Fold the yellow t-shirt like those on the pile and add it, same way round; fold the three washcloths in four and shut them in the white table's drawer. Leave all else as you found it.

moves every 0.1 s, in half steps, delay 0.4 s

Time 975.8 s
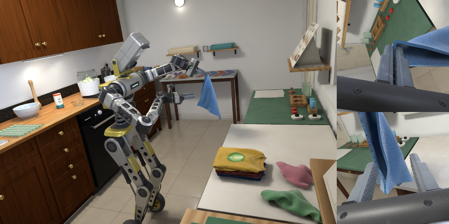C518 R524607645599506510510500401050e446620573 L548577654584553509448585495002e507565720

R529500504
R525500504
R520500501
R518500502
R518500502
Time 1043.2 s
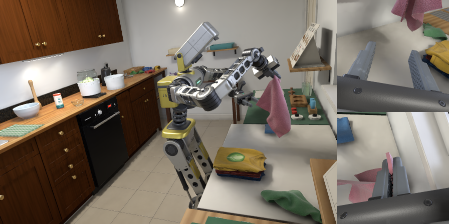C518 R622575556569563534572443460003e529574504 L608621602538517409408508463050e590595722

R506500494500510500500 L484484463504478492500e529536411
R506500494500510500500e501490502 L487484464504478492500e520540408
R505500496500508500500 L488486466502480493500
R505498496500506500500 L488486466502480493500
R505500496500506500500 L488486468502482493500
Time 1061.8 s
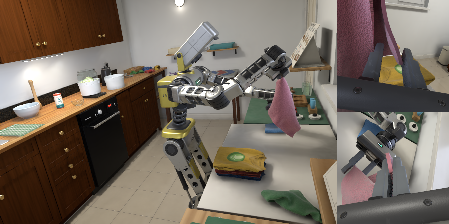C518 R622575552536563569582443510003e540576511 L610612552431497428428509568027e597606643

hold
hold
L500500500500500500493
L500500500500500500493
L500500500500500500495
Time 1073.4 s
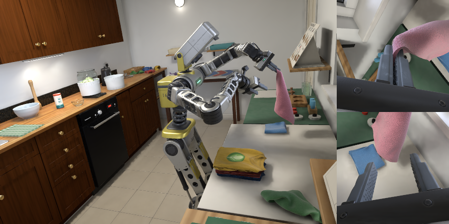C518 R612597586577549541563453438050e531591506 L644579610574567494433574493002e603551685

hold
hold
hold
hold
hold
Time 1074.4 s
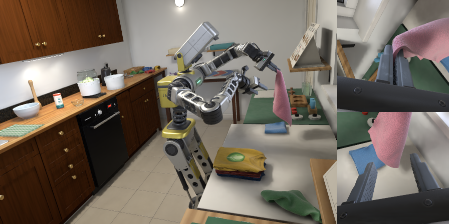C518 R612597586577549542563453438050e531591506 L644579610574567494433574493002e603551685

hold
hold
hold
hold
hold
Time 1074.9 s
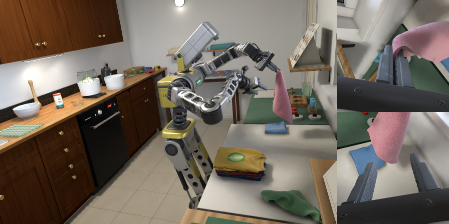C518 R612597586577549542563453438050e531591506 L644579610574567494433574493002e603551685

hold
hold
hold
hold
hold
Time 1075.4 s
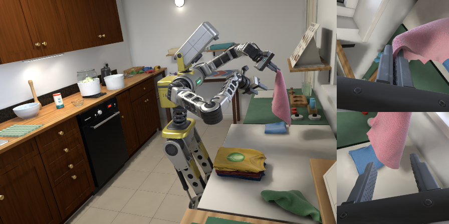C518 R612597586577549542563453438050e531591506 L644579610574567494433574493002e603551685

hold
hold
hold
hold
hold
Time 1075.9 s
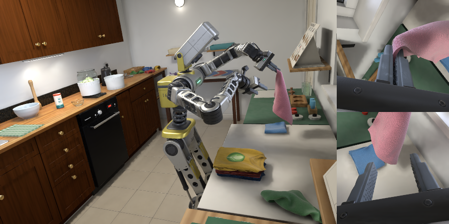C518 R612597586577549542563453438050e531591506 L644579610574567494433574493002e603551685

hold
hold
hold
hold
hold
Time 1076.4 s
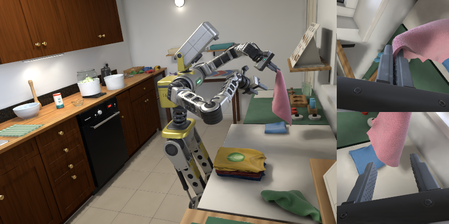C518 R612597586577549542563453438050e531591506 L644579610574567494433574493002e603551685

hold
hold
hold
hold
hold
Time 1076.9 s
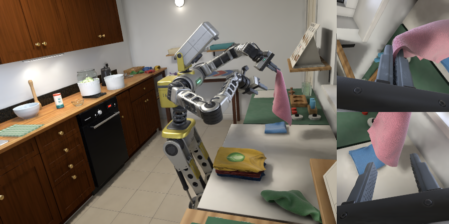C518 R612597586577549542563453438050e531591506 L644579610574567494433574493002e603551685

hold
hold
hold
hold
hold
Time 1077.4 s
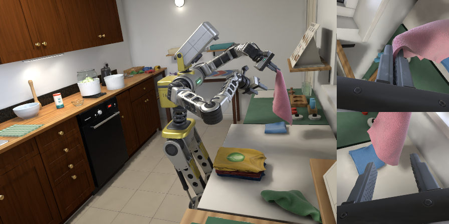C518 R612597586577549542563453438050e531591506 L644579610574567494433574493002e603551685

hold
hold
hold
hold
hold
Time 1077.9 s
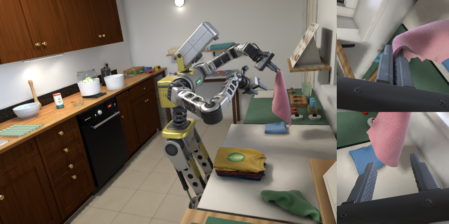C518 R612597586577549542563453438050e531591506 L644579610574567494433574493002e603551685

hold
hold
hold
hold
hold
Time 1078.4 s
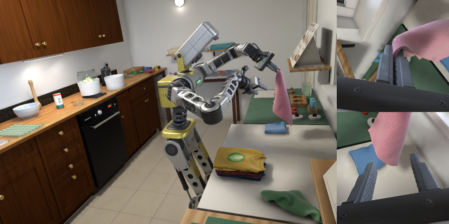C518 R612597586577549542563453438050e531591506 L644579610574567494433574493002e603551685

hold
hold
hold
hold
hold
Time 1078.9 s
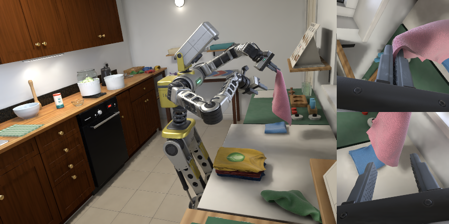C518 R612597586577549542563453438050e531591506 L644579610574567494433574493002e603551685

hold
hold
hold
hold
hold
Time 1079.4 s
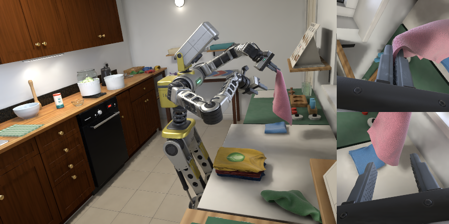C518 R612597586577549542563453438050e531591506 L644579610574567494433574493002e603551685

hold
hold
hold
R500502500502502499500 L500500500500496500500
L500500500499492503500
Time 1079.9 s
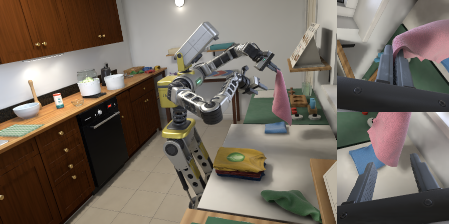C518 R612597586577549542563453438050e531591506 L644579610574567494433574493002e603551685

R499502498504504501500 L499500498497492503500
R499504498 L499500498496492501500
R500504500504502501500 L500500500498492501500
R500504500504504501500 L500500500499492503500
R499504498504504501500 L501500497497490503500
R500504500504502501500 L501500497497490503500
R499504498506504500500 L499500498497490503500
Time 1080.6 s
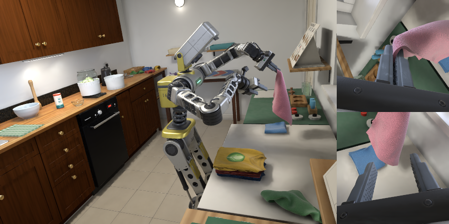C518 R612598586578548541562455436050e531592506 L644579610573568497432573488002e603551683

R499504498506504500500 L499500498497488503500
R500504500507504502500 L499500498497488503500
R500504500507504502500 L499500498495488504500
R500506500506504500500 L501500497495486504500
R499506498506506500500 L501500497496486506500
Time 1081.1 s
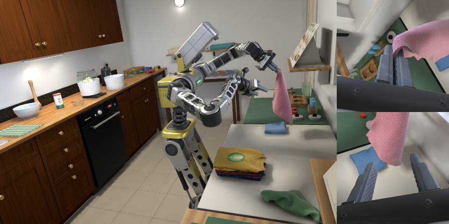C518 R612599586579546541560458432050e530594506 L644579609571570502431570481002e604550680

R499506498507506502500 L499500498496484506500
R500506500507506502500 L499500498496484506500
R500508500509506501500 L501500497496484506500
R497508499509506501500 L501500497494484506500
R499508498509506501500 L499500496494482506500e494486483
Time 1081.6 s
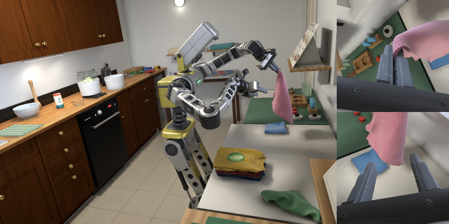C518 R611601586580544540557463426050e529597506 L644579609568573508432566470002e604550676

R500508500509506501500 L499500498494480506500e489476481
R500508500511506500500 L501500496494480506500
R498510501511508502500 L501502496494480506500e492486477
R499510498511508502500 L501500496494480506500e490482478
R500510500511508500500 L499498496494480506500
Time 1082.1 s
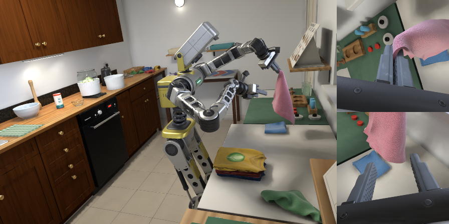C518 R611603585582542539553470421050e528600506 L644579608561578515433561456002e603549671

R500510500511508500500 L499500496495478508500
R498512501511508502500 L501502496495478508500e491492476
R498512501511508502500 L501500496492478507500e488484479
R498510501511508502500 L501498496491478505500
R500510500511508502500 L501500496491478503500
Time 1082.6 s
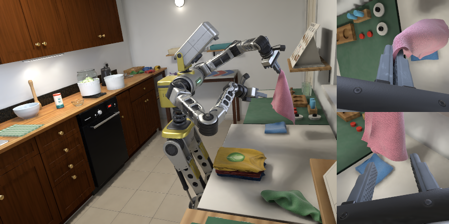C518 R611605585584539537547479414050e526605508 L644579607553582521440554441002e601545665

R500512500511508502500 L501502496490476502500
R500512500513508500500 L499500496489476500500
R500512500513508500500 L498500494489478500500
R500512500509508501500 L500500494489478500500
R498512501506510500500 L501502496491478499500
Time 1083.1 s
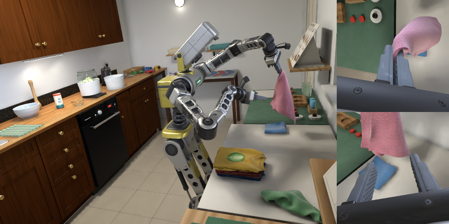C518 R611608585586537535541490409050e525610509 L644579606542587526450546426002e599544659

R499512503505512496500e498520511 L501500496491478499500
R499512503502512495500e499522515 L501500496489478500500
R499512503501512496500 L498500494489478500500
R499512504501512496500 L498500494491480499500
R499512504502512493500 L498500494491482499500
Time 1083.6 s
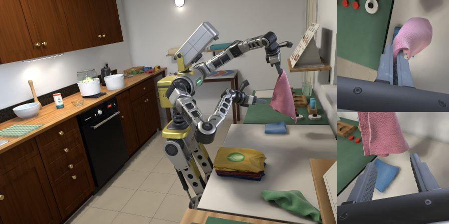C518 R611611585589534531534499406050e523616512 L644580604537589526467538414002e599545657

R498510505502510493500 L501500496491480499500
R498510505501510496500 L501500496491480499500
R498510507501510496500 L501500496491482499500
R500512506501510496500 L501500496493484498500
R498510507501510496500 L499500496493484498500e496496495
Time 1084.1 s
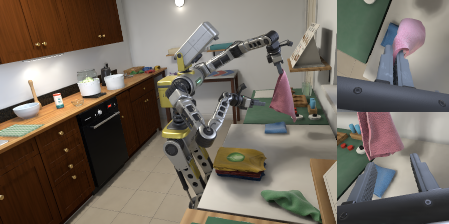C518 R611615586593528521523499403050e523623517 L643580603532591524485530406002e599546655

R498508505501508497500 L499500496494486500500
R498508505501508497500 L499500496494486500500
R500508506501508496500 L499500496494486500500
R498508507501508496500 L501500496493486498500
R498508505501508497500 L501500496493488498500
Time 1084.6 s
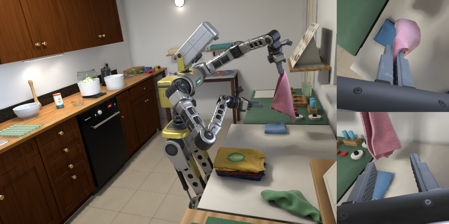C518 R610617588596524513514499401050e523630523 L644580602529593523500524403002e598546653

R499508504501506497500 L499500498494490500500
R499508504499506498500 L499500498496490499500
R499506504499506498500 L499500498496490499500
R499504504501506497500 L499500498496490499500
R499506504501504497500 L499500498496490499500
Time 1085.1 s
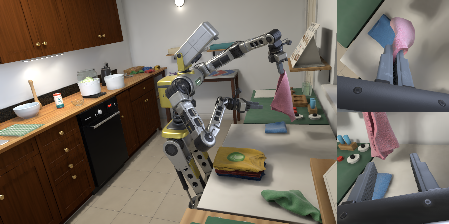C518 R610619590598521506507499400050e523635528 L643580601527594521512518402002e598546652

R499506504499504498500 L499500498496490499500
R499506504499504498500 L501500496496492499500
R499504504501504497500 L501500497496492499500
R499504503501504497500 L499500498498492501500
L500500500498496501500
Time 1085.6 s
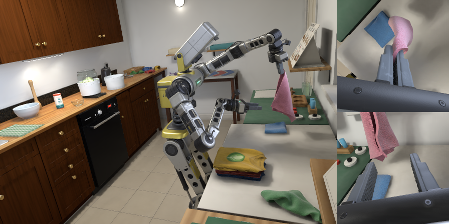C518 R610621591598519501501500400050e522637532 L643580600525595519522513403002e598547652

R500502500500502500500
L500500500
hold
hold
hold
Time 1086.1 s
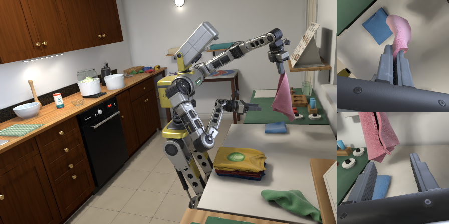C518 R609622592598517498497500400050e522639534 L643580600524596518528511405002e598547652

hold
hold
hold
hold
hold
